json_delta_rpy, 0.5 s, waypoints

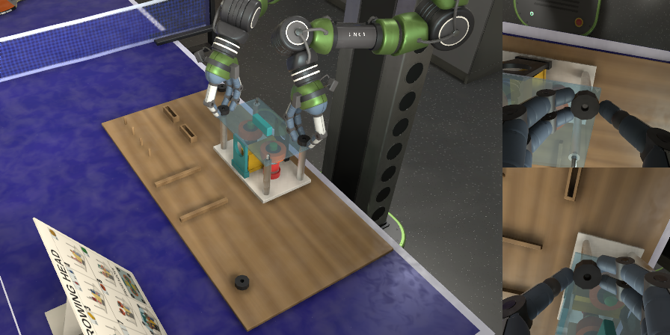R 415 4 146, -1 0 -100, -94 -35 1, 24, tips 0 -21 145, 12 20 146, -12 20 147. L 316 204 147, 0 0 -100, -7 100 0, 24, tips 0 21 145, 12 -21 146, -12 -19 147. Base. Camera 948 938 901, -42 -62 -66, -84 54 2

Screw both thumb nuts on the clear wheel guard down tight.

{"right": {"position": {"x": -0.8, "y": -1.3, "z": 0.0}, "rotation": {"roll": -0.2, "pitch": -0.1, "yaw": -62.8}, "grip": 0.06, "thumb": {"thumb_x": 0.0, "thumb_y": 12.7, "thumb_z": -5.1}, "index": {"index_x": 0.0, "index_y": -8.9, "index_z": -2.5}, "middle": {"middle_x": 0.0, "middle_y": -8.8, "middle_z": -2.4}}, "left": {"position": {"x": 0.6, "y": -0.6, "z": 0.1}, "rotation": {"roll": -0.2, "pitch": 0.1, "yaw": -63.4}, "grip": 0.05, "thumb": {"thumb_x": 0.0, "thumb_y": -11.3, "thumb_z": -4.2}, "index": {"index_x": 0.0, "index_y": 8.5, "index_z": -2.3}, "middle": {"middle_x": 0.0, "middle_y": 8.7, "middle_z": -3.1}}, "base": {"forward": 0.0, "left": -0.1, "turn_left": 0.0}}
